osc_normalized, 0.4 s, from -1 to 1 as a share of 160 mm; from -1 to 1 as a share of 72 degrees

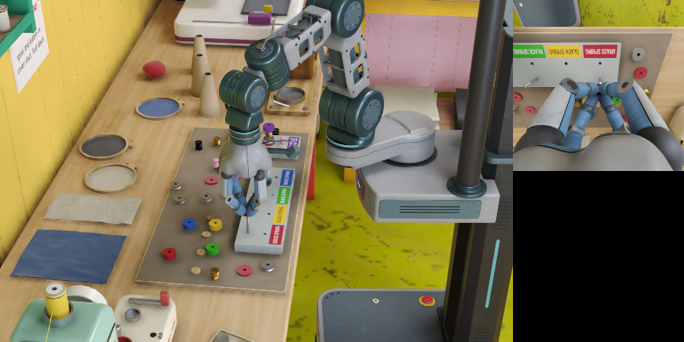R 433 355 98, 0 0 -100, 78 63 0, 7, tips 0 -13 157, 14 0 158, 0 13 157, -12 0 158. Base. Camera 366 1797 1096, 3 -84 -54, -100 -2 -1

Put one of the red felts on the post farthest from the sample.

[-0.014, 0.018, -0.043, 0.000, 0.000, 0.000, 1.00, 0.000, 0.000, 0.000, 0.010, 0.000, 0.003, 0.000, 0.000, 0.000, -0.011, 0.000, 0.006, 0.000, 0.000, 0.000]
